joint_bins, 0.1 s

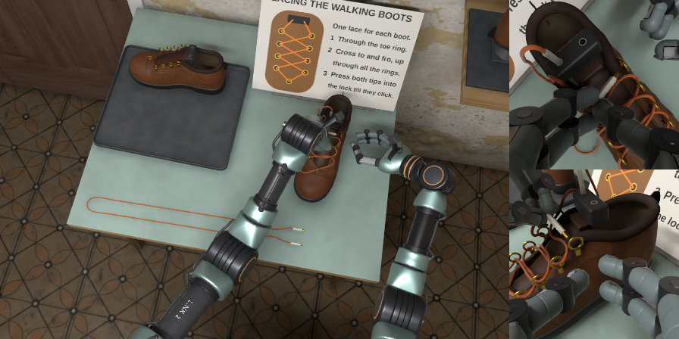R joints 66 2 39 58 -78 28, 777 -71 884, 37 81 -45, 90 -44 -6, 8, tips 0 -13 145, 12 12 147, -12 12 146. L joints 71 -18 51 -4 -90 59, 762 23 909, 50 -18 -85, -65 -72 -23, 0, tips 0 7 146, 12 -4 148, -12 -3 148. Torso joints 490. Base. Camera 150 20 2144, 35 11 -93, 31 -95 1

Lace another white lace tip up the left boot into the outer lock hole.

128 128 128 128 128 128 16 128 128 128 128 128 128 128 128 128 128 128 128 128 128 128 1 128 128 128 128 128 128 128 128 128 128 128 128 128
